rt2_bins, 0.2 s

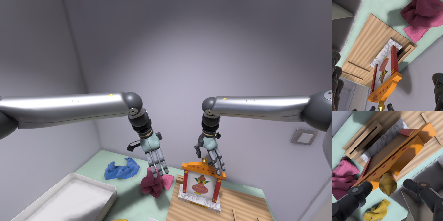R 566 -272 332, -4 3 -100, -89 -46 3, 44, tips 0 -31 145, 23 91 138, 0 31 146, -23 91 138. L 549 -29 385, 3 -29 -96, 100 9 1, 126, tips 0 76 145, 23 -74 147, 0 -74 147, -23 -74 147. Base. Camera 148 -14 782, 92 -12 -36, -13 -99 0

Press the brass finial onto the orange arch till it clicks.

0 128 128 136 128 128 128 162 128 128 128 128 132 125 128 127 128 128 133 125 128 128 128 128 128 128 0 128 128 128 128 128 128 128 128 128 128 128 128 128 128 128
